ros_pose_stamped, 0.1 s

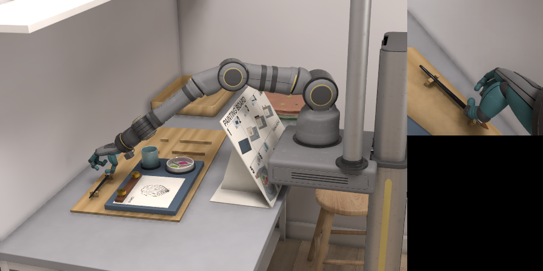R 706 207 57, 25 2 -97, 96 8 25, 10, tips 14 24 91, 15 56 91, 5 36 62. Base. Camera -179 1725 885, 31 -87 -38, -95 -32 -4
pose: {position: {x: 0.7064, y: 0.2069, z: 0.0574}, orientation: {x: 0.671, y: 0.731, z: 0.092, w: 0.089}}
gripper: {position: 0.0100}
thumb: {thumb_x: 0.0142, thumb_y: 0.0236, thumb_z: 0.0906}
index: {index_x: 0.0145, index_y: 0.0557, index_z: 0.0913}
middle: {middle_x: 0.0052, middle_y: 0.0365, middle_z: 0.0624}
base: {forward: 0.0000, left: 0.0000, turn_left: 0.000}

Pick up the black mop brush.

pose: {position: {x: 0.7067, y: 0.2068, z: 0.0538}, orientation: {x: 0.671, y: 0.731, z: 0.093, w: 0.089}}
gripper: {position: 0.0105}
thumb: {thumb_x: 0.0142, thumb_y: 0.0231, thumb_z: 0.0900}
index: {index_x: 0.0142, index_y: 0.0558, index_z: 0.0914}
middle: {middle_x: 0.0051, middle_y: 0.0359, middle_z: 0.0625}
